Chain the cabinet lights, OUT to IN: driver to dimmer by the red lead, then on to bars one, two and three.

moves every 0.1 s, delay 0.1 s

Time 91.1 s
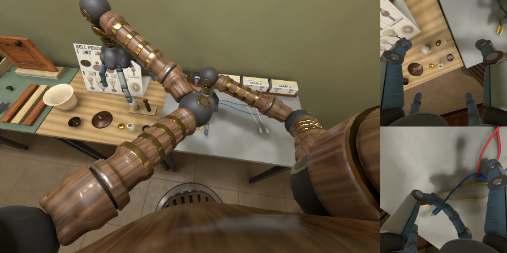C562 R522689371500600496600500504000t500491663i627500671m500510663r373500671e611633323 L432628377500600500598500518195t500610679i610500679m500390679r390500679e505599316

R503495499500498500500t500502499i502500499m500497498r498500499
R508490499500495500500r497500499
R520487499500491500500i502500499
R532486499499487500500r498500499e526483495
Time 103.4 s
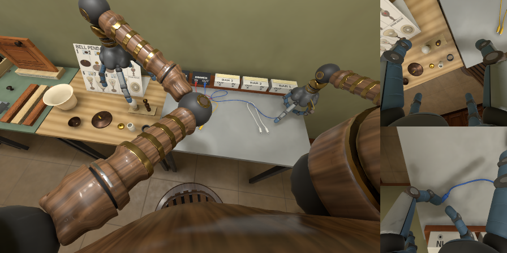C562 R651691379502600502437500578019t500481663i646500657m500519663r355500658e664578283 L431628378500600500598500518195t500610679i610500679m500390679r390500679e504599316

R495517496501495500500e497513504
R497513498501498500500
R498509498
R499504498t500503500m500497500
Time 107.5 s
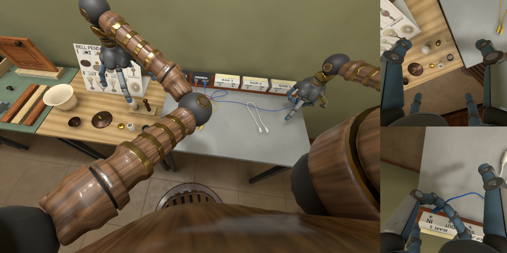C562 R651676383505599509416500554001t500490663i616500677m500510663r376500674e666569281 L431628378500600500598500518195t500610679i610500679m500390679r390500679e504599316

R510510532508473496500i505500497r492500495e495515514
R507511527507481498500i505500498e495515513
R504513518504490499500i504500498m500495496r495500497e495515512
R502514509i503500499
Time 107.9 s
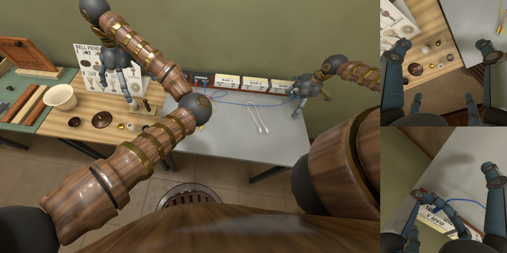C562 R656680398503598521401499517001t500490663i621500674m500511663r369500670e664573285 L431628378500600500598500518195t500610679i610500679m500390679r390500679e504599316

R500511504i502500499r498500498
R500506501i502500499
Rr501500500
R499500498501500500500r504500502
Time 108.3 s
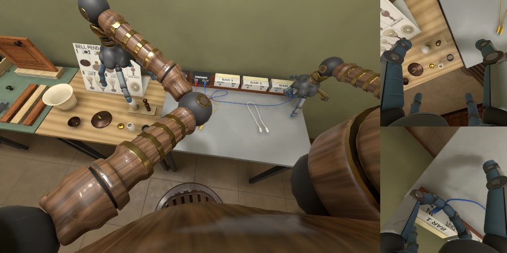C562 R657685401503598522401500514001t500490663i624500673m500511663r367500668e663577288 L431627377500600500598500518195t500610679i610500679m500390679r390500679e504599316

Ri501500499r505500503
Rr506500503
hold
hold
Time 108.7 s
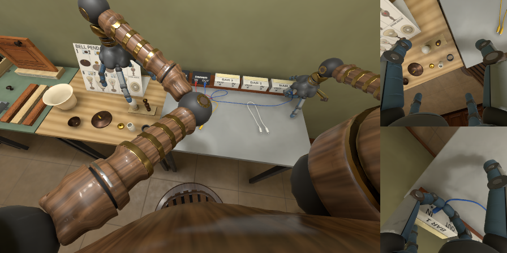C562 R657685401503597523401500514001t500490663i625500672m500511663r374500671e663577288 L431628378500600500598500518195t500610679i610500679m500390679r390500679e504599316

R500501500t500503498i501500500m500495497r499500500
R500503500499501500500i502500499r498500499
R501505500496501500500i503500498r497500499
R502506500494500500500i503500498r498500499
R501505500493500500500i504500498m500496497r498500499
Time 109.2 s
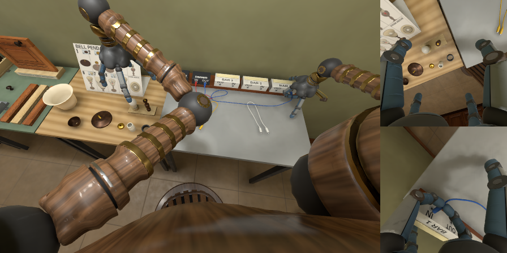C562 R657687401503598520401500515001t500490664i627500671m500511664r371500670e662578290 L431627378500600500598500518195t500610679i610500679m500390679r390500679e504599316

R500503499493500501500i504500498
R500501498494500501500r501500501
R499501498496500501500i502500499r502500501
R499501498497500500500
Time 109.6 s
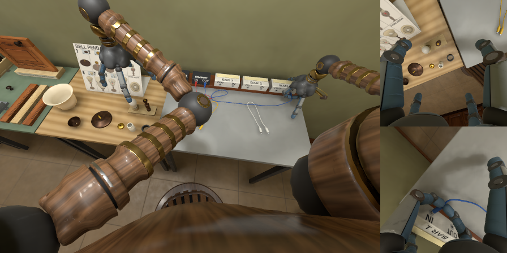C562 R658689401502599512401500515001t500490663i632500668m500511664r364500666e660579295 L431628377500600500598500518195t500610679i610500679m500390679r390500679e504599316

R499501499t500502498i501500499
R499500501r503500503
R499500501
R500499502i501500499r503500502
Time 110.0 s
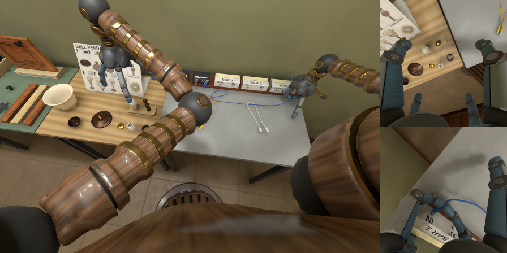C562 R658689402502599510401500515001t500490663i633500668m500511664r363500665e659579297 L431627378500600500598500518195t500610679i610500679m500390679r390500679e504599316

R500499502r501500501
R500500502
R500499502r502500501
R499498502r499500499
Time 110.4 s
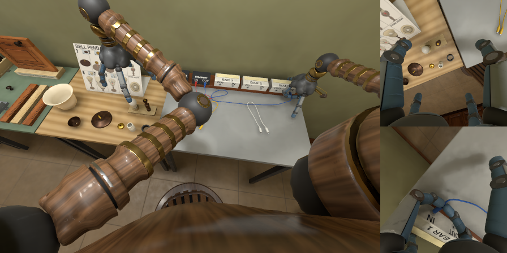C562 R658689403502600510401500515001t500490663i633500667m500511664r363500665e659580299 L431627378500600500598500518195t500610679i610500679m500390679r390500679e504599316

R499498502
Rr502499501
hold
hold
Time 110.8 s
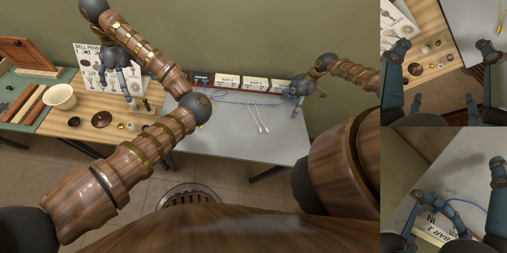C562 R658689403502600509401500515001t500490663i634500667m500511663r363500665e658580299 L431627378500600500598500518195t500610679i610500679m500390679r390500679e504599316

R499498503503500500500t500504497i498500501m500493496r504500503e499500502
R500498504504500499500t500505497i494500504m500493495r508500505
R500497504505500499500i492500505r508500505
R499497505505500499500i492500505m499493495r508500505
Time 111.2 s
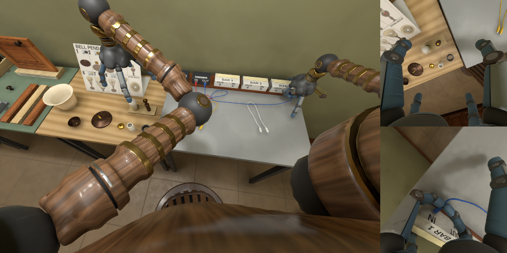C562 R658690404502599512401500515001t500490663i631500669m502510663r369500669e659579299 L431628378500600500598500518195t500610679i610500679m500390679r390500679e504599316

R499497506t500505496i492500505r508500505
R499498508502499500500i492500504r508500505
R499497508i492500504r509500505
R499497508
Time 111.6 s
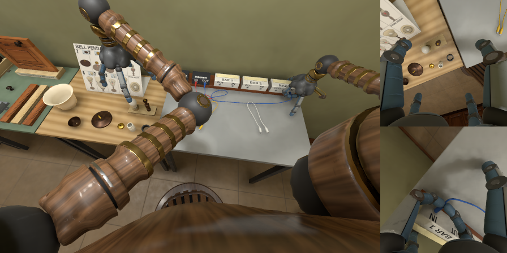C562 R659689405503599515401500515001t500490663i622500674m503510663r375500672e659580297 L431628378500600500598500518195t500610679i610500679m500390679r390500679e504599317

hold
R498499504
R498500504i498500501r505500502
R498501504
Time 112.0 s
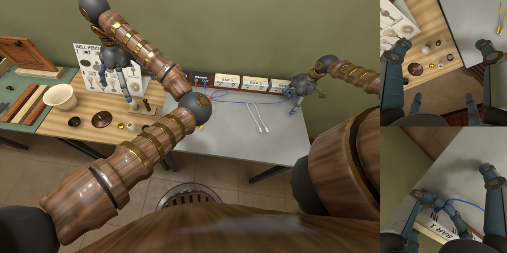C562 R659689406503599516401500515001t500490663i617500676m503510663r379500675e659580298 L431628378500600500598500518195t500610679i610500679m500390679r390500679e504599317

R498500501
R497498498
R497498496
R497498495
